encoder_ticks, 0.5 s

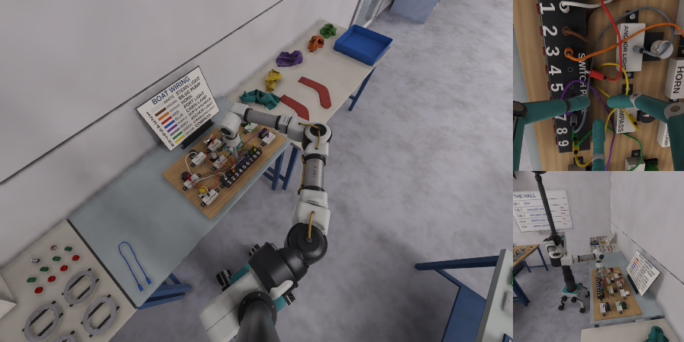R joints 88 54 -95 84 -99 78 -131, 611 -308 133, 16 -7 -99, 94 -28 17, 24, tips 0 -19 199, 16 9 200, -16 9 199. Torso joints 445. Base. Camera 33 -47 1099, 38 -27 -89, -59 -81 0
3055,2657,970,3006,924,2934,554,24,0,-19,199,16,9,200,-16,9,199,445,0,0,2048

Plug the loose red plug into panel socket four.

3009,2522,997,2665,1074,3035,517,25,0,-19,199,16,10,200,-16,9,200,445,0,0,2048
